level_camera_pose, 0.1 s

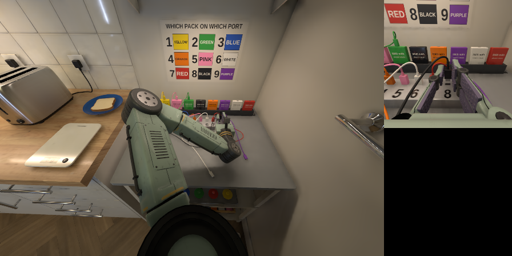R 158 452 545, 3 8 100, 100 -1 -3, 16. Base. Head 1 45. Camera 529, 0 70 71, 100 0 0
R540613386503508600600499497016 B500500500 E500500

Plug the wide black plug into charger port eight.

R540614386503508600600499497000 E499500
